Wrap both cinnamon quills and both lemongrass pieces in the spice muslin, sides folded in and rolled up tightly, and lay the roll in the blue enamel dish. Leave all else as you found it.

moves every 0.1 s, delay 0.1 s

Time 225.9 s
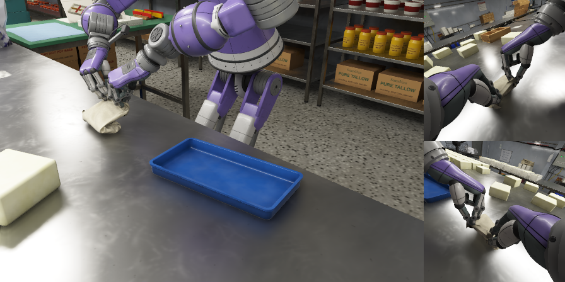C527 R425600515528594480462492408000t515538625i524550626m506549626r490543555e402558620 L439599502482594530594508532000t515460625i523455624m506450627r490457556e531528459

R501523502492500503500 L502524500497500508500
R499516500495500502500 L500517499498500506500
R499511500497500501500 L499511499
L499505499
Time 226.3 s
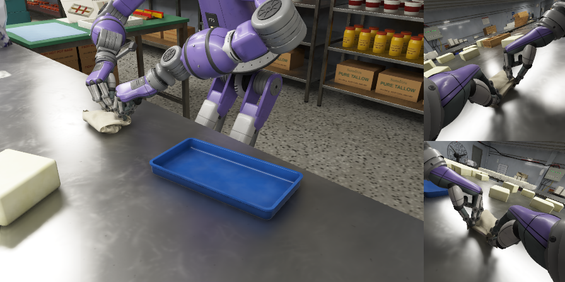C527 R425609515524592469462479410000t515538625i524550626m506549626r490543555e408563626 L440609502470592526592521532000t515460625i523455624m506450627r490457556e537541463

hold
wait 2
L501500500t501484494i499502499m499508495r500500501
L502500501t500505500i502485504m501488500r500501504
L503500501t500528501i503462504m501465501r500501505
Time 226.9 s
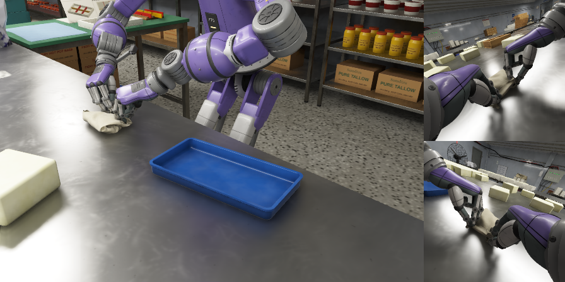C527 R425610515524592469462479410000t515538625i524550626m506549626r490543555e408564626 L439610502470592526592521532000t515460625i523454624m506450627r490457556e537542463

L503499501t500535501i501457501m500462500r500503507
L504499501t500534499i499467499m499474498r500502507
L505498502i498484497m499486497r500501505
L505492502499499499500i499493497
